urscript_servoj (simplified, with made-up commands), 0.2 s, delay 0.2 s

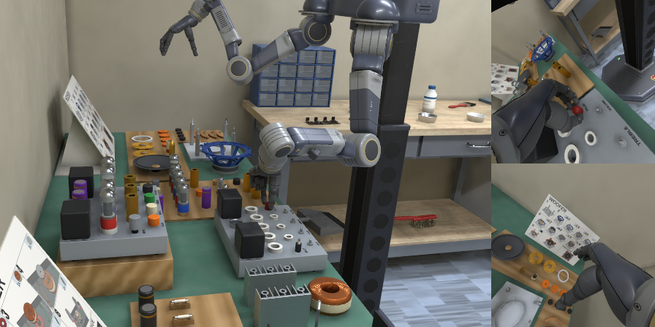R joints 11 63 24 89 -4 -116 -32, 540 -376 375, 0 0 -100, 100 0 0, 96, tips 15 -12 123, 21 106 124, 4 106 125, -13 107 122, -28 104 102. L joints 58 26 -36 78 50 -114 -109, 380 309 65, 0 0 -100, 13 99 0, 19, tips 19 -30 124, 25 -66 126, 5 -61 124, -10 -41 57, -22 -41 51. Torso joints 694. Base. Camera 775 1480 595, -25 -91 -33, -97 25 6
right: servoj([0.1925, 1.0927, 0.4104, 1.5550, -0.0774, -2.0165, -0.5565])
right: rq_move(0)
right: set_thumb([0.015, -0.012, 0.123])
right: set_index([0.021, 0.106, 0.124])
right: set_middle([0.004, 0.106, 0.125])
right: set_ring([-0.013, 0.107, 0.122])
right: set_little([-0.028, 0.104, 0.102])
left: servoj([1.0068, 0.4496, -0.6284, 1.3534, 0.8768, -1.9935, -1.9058])
left: rq_move(205)
left: set_thumb([0.019, -0.030, 0.124])
left: set_index([0.025, -0.066, 0.126])
left: set_middle([0.005, -0.061, 0.124])
left: set_ring([-0.010, -0.041, 0.057])
left: set_little([-0.022, -0.041, 0.051])
set_torso([0.694])
set_base([0.000, 0.000, 0.0000])

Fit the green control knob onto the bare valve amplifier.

right: servoj([0.1920, 1.0911, 0.4105, 1.5512, -0.0774, -2.0117, -0.5561])
left: servoj([0.9925, 0.5529, -0.7219, 1.4427, 1.0491, -1.9017, -1.5341])
left: rq_move(168)
left: set_thumb([0.016, -0.021, 0.124])
left: set_index([0.024, -0.072, 0.126])
left: set_middle([0.006, -0.072, 0.126])
left: set_ring([-0.010, -0.039, 0.064])
left: set_little([-0.021, -0.039, 0.057])
set_base([0.000, 0.000, -0.0006])
